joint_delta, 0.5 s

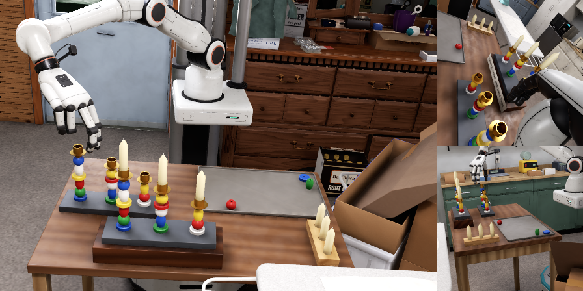R joints 47 51 48 7 101 -128, 627 -410 228, 0 2 -100, 71 70 1, 116, tips 22 -2 177, 34 134 178, 8 137 178, -14 57 94, -30 56 84. Torso joints 536. Camera 1935 -219 874, -88 14 -45, 12 99 8

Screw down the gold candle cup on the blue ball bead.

R500500500501499500460t500521500i500478500m501476500r500501499l500500500
